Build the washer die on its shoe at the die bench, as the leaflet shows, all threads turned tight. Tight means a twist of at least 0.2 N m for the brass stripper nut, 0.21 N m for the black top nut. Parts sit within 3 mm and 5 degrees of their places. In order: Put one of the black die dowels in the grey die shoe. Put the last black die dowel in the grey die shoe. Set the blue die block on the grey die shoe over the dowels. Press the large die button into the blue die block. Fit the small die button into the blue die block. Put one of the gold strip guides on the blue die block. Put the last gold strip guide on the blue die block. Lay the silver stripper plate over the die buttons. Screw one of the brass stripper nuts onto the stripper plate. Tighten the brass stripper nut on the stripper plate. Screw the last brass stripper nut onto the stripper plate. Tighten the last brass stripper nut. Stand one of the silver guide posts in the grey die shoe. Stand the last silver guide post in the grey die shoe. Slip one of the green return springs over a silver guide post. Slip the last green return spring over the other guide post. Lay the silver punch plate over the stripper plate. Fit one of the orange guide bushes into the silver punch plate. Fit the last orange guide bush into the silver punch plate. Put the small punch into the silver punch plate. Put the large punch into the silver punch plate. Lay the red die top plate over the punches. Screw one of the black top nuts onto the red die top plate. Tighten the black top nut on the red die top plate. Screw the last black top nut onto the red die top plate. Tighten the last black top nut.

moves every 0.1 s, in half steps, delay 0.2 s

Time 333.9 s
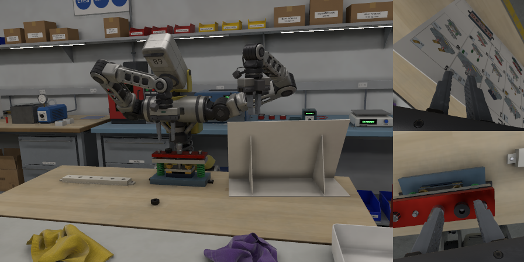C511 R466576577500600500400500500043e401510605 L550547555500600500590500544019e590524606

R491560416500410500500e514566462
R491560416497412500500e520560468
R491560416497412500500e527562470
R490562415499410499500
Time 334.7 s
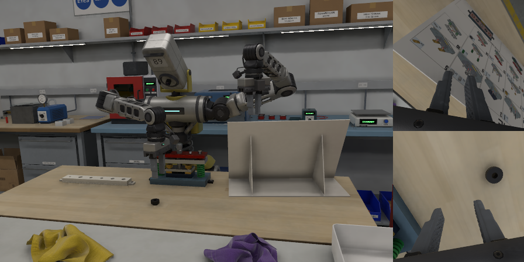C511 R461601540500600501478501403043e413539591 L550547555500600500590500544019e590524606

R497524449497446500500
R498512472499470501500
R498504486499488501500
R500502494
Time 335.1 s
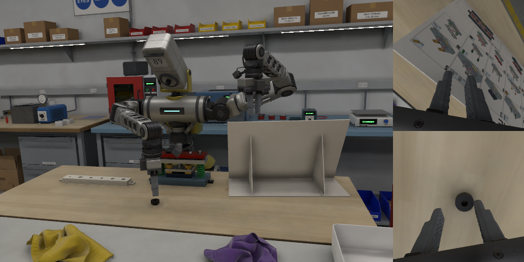C511 R459609527500600500525500403043e425548590 L550547555500600500590500544019e590524606

hold
hold
R503512500
R504524502
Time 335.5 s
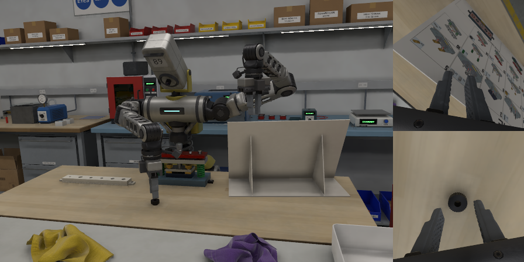C511 R459609526500600500528500404043e426549590 L550547555500600500590500544019e590524606

R504528502
R501526501
R500518500
R499510499500498500460
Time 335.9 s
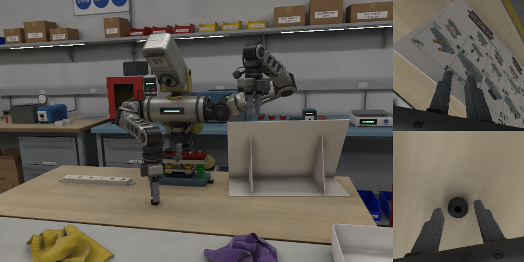C511 R460614526499600500528500404043e427552590 L550547555500600500590500544019e590524606

R500504500500498500460
R500502500500500500471
hold
hold
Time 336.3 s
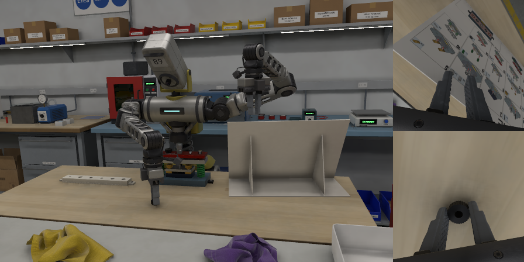C511 R460616526500600500529500404029e427552590 L550547555500600500590500544019e590524606

hold
R500498500
R500486500
R500466500
R501434504500496500500
R505408512500488500500
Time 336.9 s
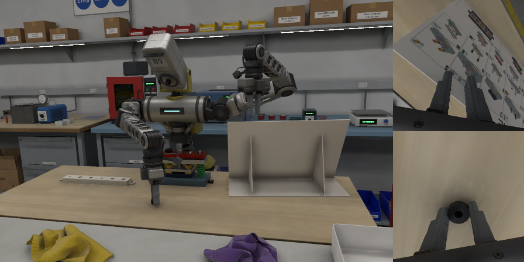C511 R460614526499600500529500404029e427550590 L550547555500600500590500544019e590524606

R516396532501468499500
R527394551501444499500
R536402570500426500500
R543416583500414500500
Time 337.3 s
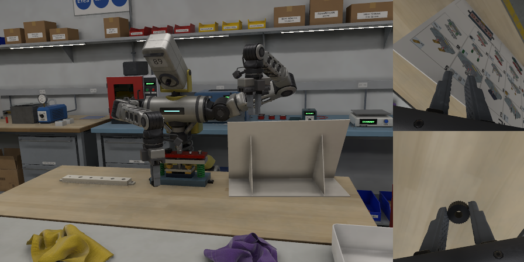C511 R462594531500600500545500411029e420537591 L550547555500600500590500544019e590524606

R544446587500408500500
R546476588503406500500e485476508
R546494586503406500500e494484505
R546500586503408500500e501494501
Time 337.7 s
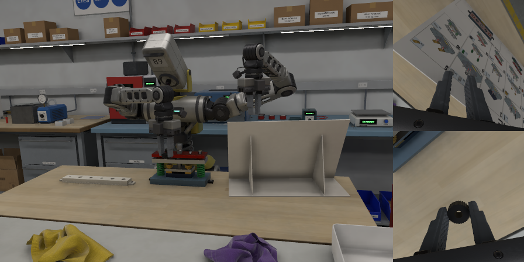C511 R472579548500600499590500457029e415528593 L550547555500600500590500544019e590524606

R544500587500408500500
R544502587500410500500
R542502581501414499500
R539500573503422500500
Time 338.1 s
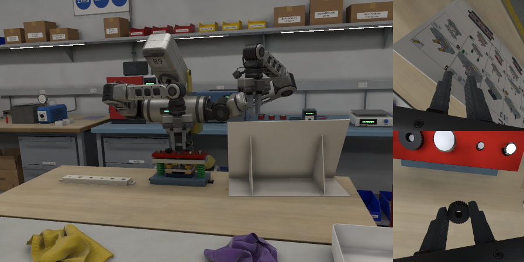C511 R482578567500600499596500527029e415527594 L550547555500600500590500544019e590524606

R527504551501444501500
R516508529500468500500
R506516513501486499500
R501520504
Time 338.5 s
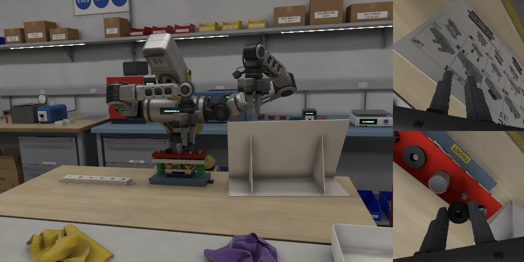C511 R489579581500600500571501570029e419528593 L550547555500600500590500544019e590524606

R500514500500500500500
hold
hold
hold
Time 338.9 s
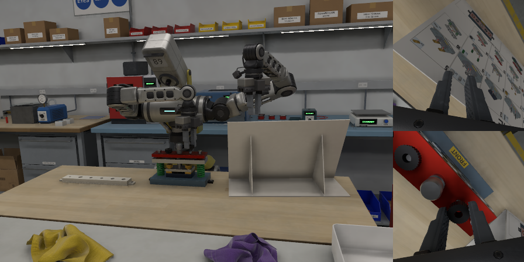C511 R490582582500600500569500573029e419530593 L550547555500600500590500544019e590524606

R500502500
R499504501
R499506501
R499508501
R500510500
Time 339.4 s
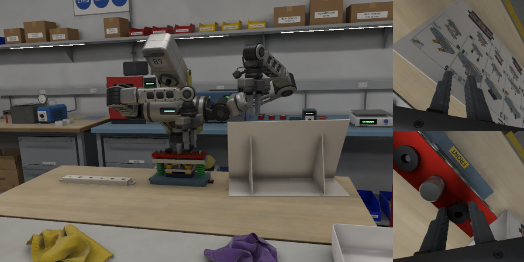C511 R490583582500600500569500573029e418530592 L550547555500600500590500544019e590524606

R500510500
R500508500
hold
hold
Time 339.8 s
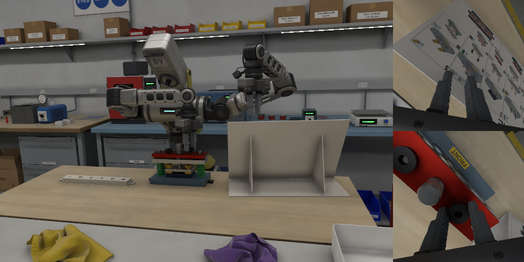C511 R490585582500600500569500573029e418531592 L550547555500600500590500544019e590524606

R500504500500530500500
R500504500500562500500
R500504500501588499500
R500504500501606499500e501476507
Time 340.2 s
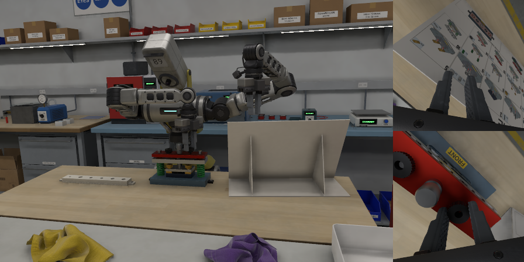C511 R490585582500600500583500556029e418530593 L550547555500600500590500544019e590524606

R500504500500614500500
R499504499500618500500
R499504499500618500500
R499504499500616500500
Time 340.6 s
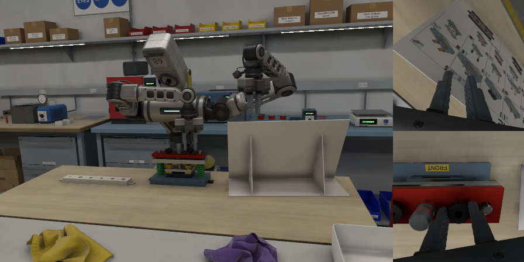C511 R490585582500600500597500476029e419525594 L550547555500600500590500544019e590524606

R499504499500616500500e505472512
R497504500500618500500
R497504500500618500500
R497504500500616500500
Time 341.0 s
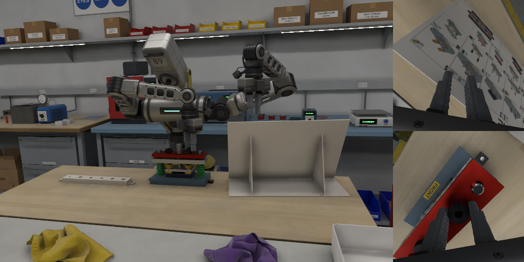C511 R490585582500600500544500410029e420519597 L550547555500600500590500544019e590524606

R497504500501616501500e512466519
R497504500501618501500
R496504501500618503500
R497504503501616501500
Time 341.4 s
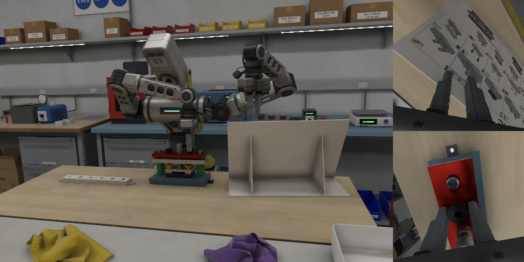C511 R490585582501600500459500409029e422512600 L550547555500600500590500544019e590524606

R497504503501616501500
R497504503501618501500
R497504503501618501500e525466531
R498504504501616501500
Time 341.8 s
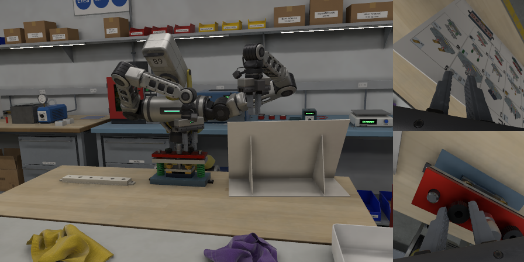C511 R490585582500600500403500474029e426506605 L550547555500600500590500544019e590524606

R498504504501616501500
R500504503501616501500e520482522
R500504503500616500500e508494509
R500504503501614499500e499502499
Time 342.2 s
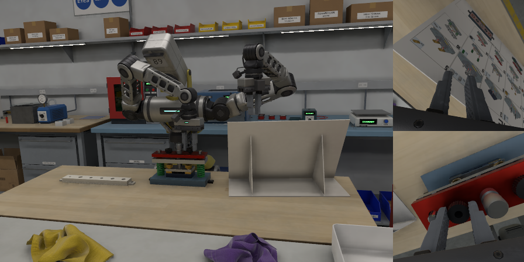C511 R490585582500600500418500557029e431500611 L550547555500600500590500544019e590524606

R500504503501598499500e501500499
R501504501500576500500e500502497
R501504501500542500500
R501504501500514500500
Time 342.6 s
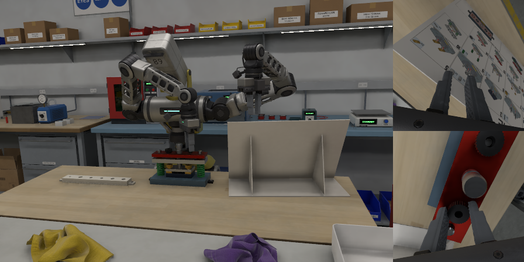C511 R490585582500600500477500597029e431500611 L550547555500600500590500544019e590524606

hold
hold
R501502501500470500510
R503500500500438500507
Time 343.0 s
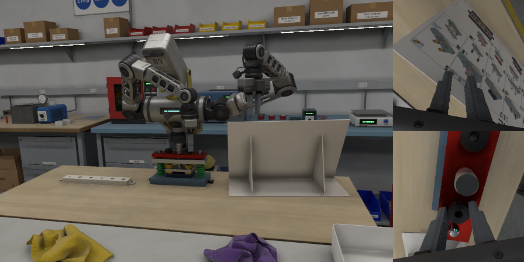C511 R490585582500600500483500598029e431500611 L550547555500600500590500544019e590524606

R501500499500410500500
R500500497500392500500
R500500500500384500500
R500500500500384500500
